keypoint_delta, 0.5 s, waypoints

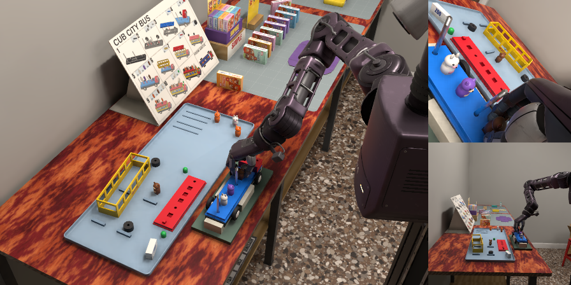R 74 915 923, -1 100 -1, -99 -1 17, 11, tips 13 27 105, 21 50 106, 5 51 105, -8 35 49, -18 35 44. Base. Camera 987, 0 66 75, 100 0 0

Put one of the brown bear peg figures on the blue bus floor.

R500504500496499501504499499t500499500i500501500m500501500r500500500l500500500 B500500500
